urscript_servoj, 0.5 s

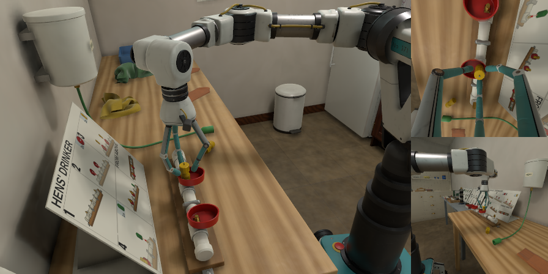R joints 100 16 -92 68 -86 90 -115, 625 23 111, 0 0 -100, 98 -22 0, 34, tips 0 -24 200, 20 12 199, -20 12 199. Torso joints 271. Base. Camera 573 650 587, -1 -85 -53, -100 5 -6
servoj([1.7432, 0.2771, -1.6142, 1.1902, -1.5086, 1.5720, -2.0075])
rq_move(205)
set_thumb([0.000, -0.024, 0.200])
set_index([0.020, 0.012, 0.199])
set_middle([-0.020, 0.012, 0.199])
set_torso([0.271])
set_base([0.000, 0.000, 0.0000])

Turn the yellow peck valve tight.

servoj([1.7335, 0.2778, -1.5970, 1.1902, -1.5206, 1.5799, -2.7513])
rq_move(242)
set_thumb([0.000, -0.012, 0.198])
set_index([0.009, 0.006, 0.197])
set_middle([-0.009, 0.005, 0.197])
set_base([0.000, 0.000, -0.0001])
